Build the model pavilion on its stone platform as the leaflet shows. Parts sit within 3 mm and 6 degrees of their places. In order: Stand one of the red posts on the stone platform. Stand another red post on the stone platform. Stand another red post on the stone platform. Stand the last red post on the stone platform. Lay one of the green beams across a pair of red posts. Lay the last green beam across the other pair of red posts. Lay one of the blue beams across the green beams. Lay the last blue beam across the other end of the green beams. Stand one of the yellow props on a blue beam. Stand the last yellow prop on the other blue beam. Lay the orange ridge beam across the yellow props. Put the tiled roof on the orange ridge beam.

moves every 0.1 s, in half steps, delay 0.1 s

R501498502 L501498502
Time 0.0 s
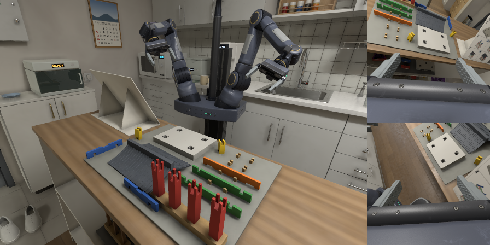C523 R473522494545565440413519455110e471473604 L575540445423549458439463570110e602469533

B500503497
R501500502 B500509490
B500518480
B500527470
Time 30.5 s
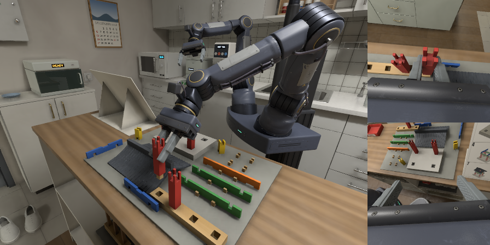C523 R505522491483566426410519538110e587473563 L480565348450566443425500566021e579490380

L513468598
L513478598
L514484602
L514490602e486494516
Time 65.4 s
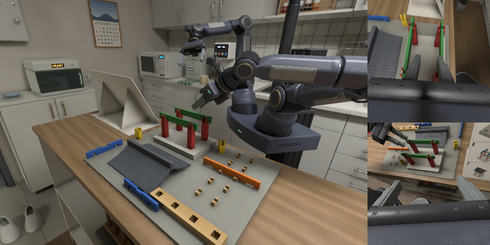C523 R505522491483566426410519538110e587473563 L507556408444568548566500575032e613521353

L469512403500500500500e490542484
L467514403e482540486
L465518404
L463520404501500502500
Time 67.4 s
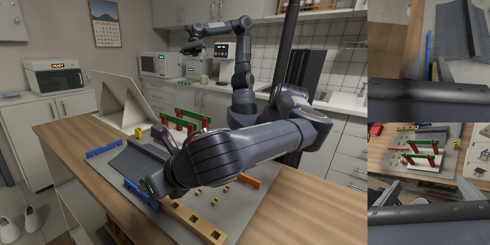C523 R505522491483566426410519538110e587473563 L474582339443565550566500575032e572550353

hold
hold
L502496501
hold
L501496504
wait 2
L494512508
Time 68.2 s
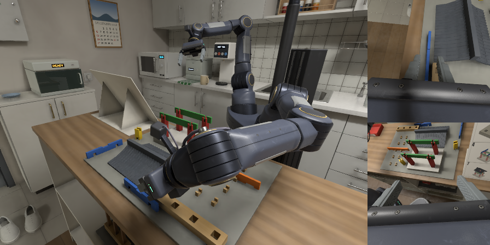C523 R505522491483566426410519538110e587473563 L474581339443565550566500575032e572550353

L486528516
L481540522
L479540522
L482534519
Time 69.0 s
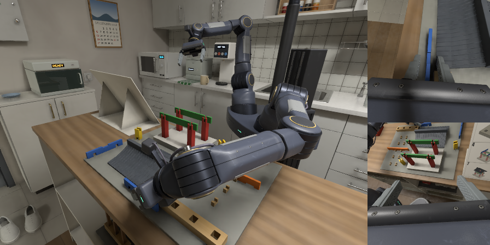C523 R505522491483566426410519538110e587473563 L468593344443565550566500575032e569557355

L502498501500502500468
hold
L501496502500500500500
L502496501
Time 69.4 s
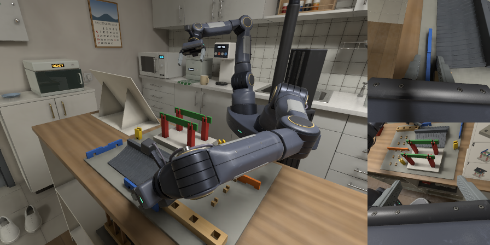C523 R505522491483566426410519538110e587473563 L468593344444565550567500575032e568557355

hold
hold
hold
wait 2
L502486501
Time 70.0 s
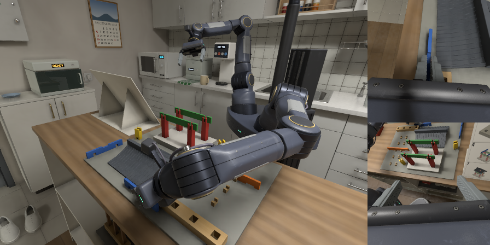C523 R505522491483566426410519538110e587473563 L468593344444565550566500575007e568556355

L502476501
L501468502
L501468504
L501478502
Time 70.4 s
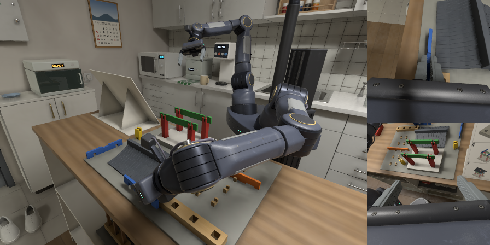C523 R505522491483566426410519538110e587473563 L468589344444565550566500575007e568554355

L502492501
hold
hold
L506482509500492500500
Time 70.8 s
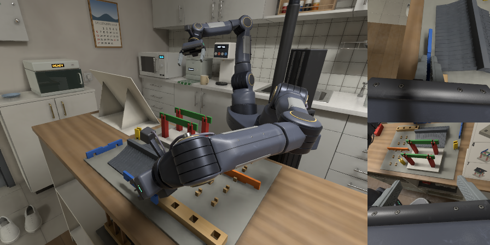C523 R505522491483566426410519538110e587473563 L468587344444565550566500575007e568553355

L511466518500484500500
L518456530498476501500
L525454541500470500500
L529456548501466502500
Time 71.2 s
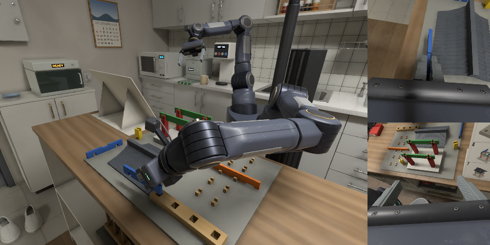C523 R505522491483566426410519538110e587473563 L470580349437566541555500584007e584547349

L532458552501466502500
L533460555502466499500
L533462555502466499500
L533466554500466500500e542386528
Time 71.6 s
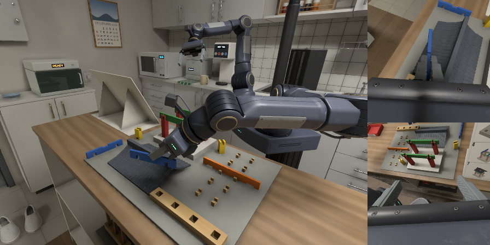C523 R505522491483566426410519538110e587473563 L477571360428566523531500595007e599531349

L535466555500464500500
L537468554500466500500
L537468554502466499500
L535470555502466499500
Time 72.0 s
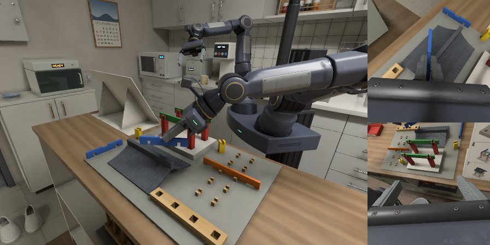C523 R505522491483566427410519538110e587473563 L485564371424565503504501600007e604500364

L537470556500464500500
L539470554500464500500
L541470553502464499500
L540474552502462499500
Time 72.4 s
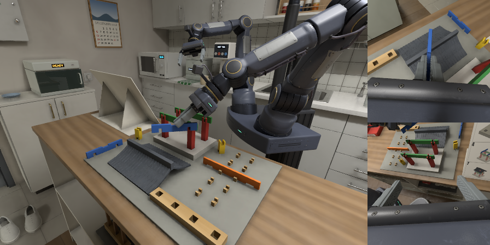C523 R505522491483566426410519538110e587473563 L493558383426566483478501598007e603478390

L538476552502462501500
L539476554501462502500
L541480553500464500500
L541486555500464500500
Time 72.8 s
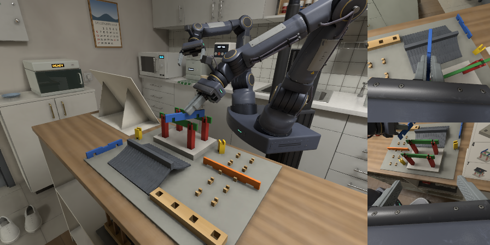C523 R505522491483566426410519538110e587473563 L500554394432565466455500589007e604475395

L541490555500464500500
L541500553500466500500
L537514546502470499500e417528468
L525528531501478498500e419530474
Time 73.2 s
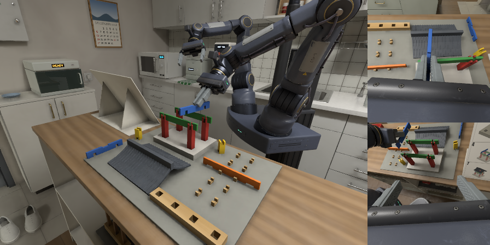C523 R505522491483566426410519538110e587473563 L509552405443565449433500574007e596477392

L512536513499486498500
L505524503
L504508501
hold
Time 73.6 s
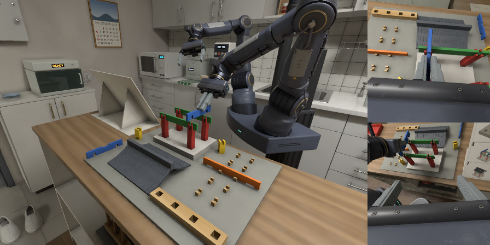C523 R505522491483566426410519538110e587473563 L512558410450565443425500566007e583482388

hold
hold
hold
L502500499
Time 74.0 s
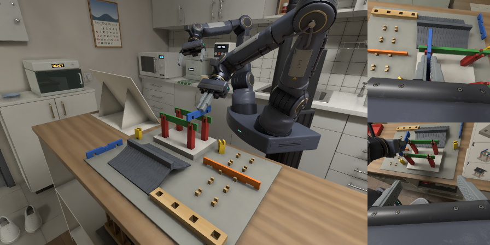C523 R505522491483566426410519538110e587473563 L512558410450565443425500566007e583482388

L501502498
hold
hold
hold
L502502501
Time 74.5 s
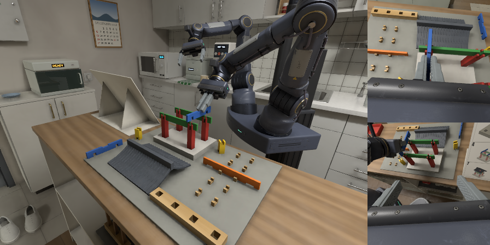C523 R505522491483566426410519538110e587473563 L512558409450565443425500566007e583482388

L501506504
L501512502
L502514501
L502516501
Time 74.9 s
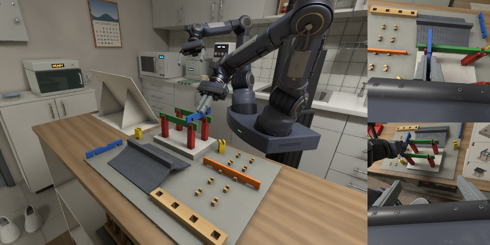C523 R505522491483566426410519538110e587473563 L512561410450565443425500566007e580483387

L502518499
L502518499
L502518499
L502516501
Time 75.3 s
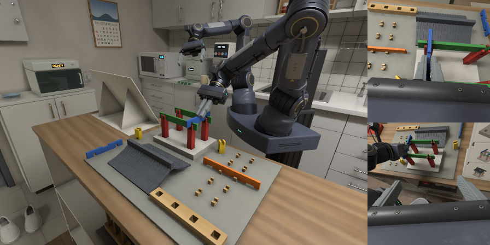C523 R505522491483566426410519538110e587473563 L512565410450565443425500566007e576485387

L502514501
L502508499
L502502499
hold
